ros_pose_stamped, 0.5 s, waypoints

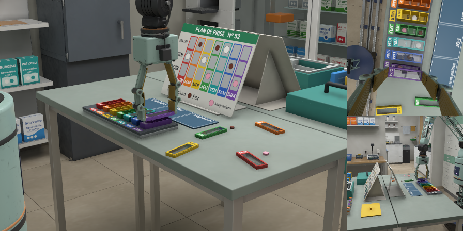R 670 160 71, 0 -2 -100, 100 -1 0, 109. Base. Camera -242 -1112 546, 58 76 -30, 79 -61 -1
pose: {position: {x: 0.6704, y: 0.1598, z: 0.0707}, orientation: {x: 0.711, y: 0.703, z: -0.005, w: 0.006}}
gripper: {position: 0.1095}
base: {forward: 0.0000, left: 0.0000, turn_left: 0.000}

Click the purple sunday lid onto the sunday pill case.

pose: {position: {x: 0.6699, y: 0.1674, z: 0.0638}, orientation: {x: 0.711, y: 0.703, z: 0.001, w: 0.000}}
gripper: {position: 0.0997}
base: {forward: -0.0001, left: -0.0006, turn_left: 0.000}
